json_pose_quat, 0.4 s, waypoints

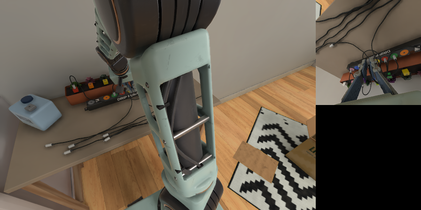R 546 -24 902, 37 -25 -89, 25 95 -16, 11. Base. Camera -7 100 1347, 63 -30 -71, -43 -90 0
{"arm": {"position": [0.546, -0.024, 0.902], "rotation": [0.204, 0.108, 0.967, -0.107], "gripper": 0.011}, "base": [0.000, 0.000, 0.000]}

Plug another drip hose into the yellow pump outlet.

{"arm": {"position": [0.597, -0.020, 0.870], "rotation": [0.269, 0.207, 0.939, -0.058], "gripper": 0.000}}
